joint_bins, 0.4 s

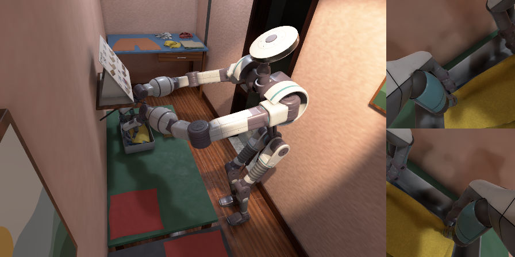R joints 70 49 -49 79 55 -55 15, 859 -390 57, 1 1 -100, 99 14 1, 0, tips 22 40 153, 29 59 153, 7 57 153. L joints 96 2 -94 66 42 -66 74, 850 -207 53, 1 0 -100, -100 4 -1, 0, tips 23 -46 152, 33 -64 155, 6 -66 154. Torso joints 496. Base. Camera 861 1038 1110, -27 -74 -62, -96 29 7

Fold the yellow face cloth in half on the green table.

127 130 129 131 128 128 129 0 128 128 128 128 128 128 128 128 128 128 128 128 131 127 126 130 0 128 128 128 128 128 128 128 128 128 128 128 128 128
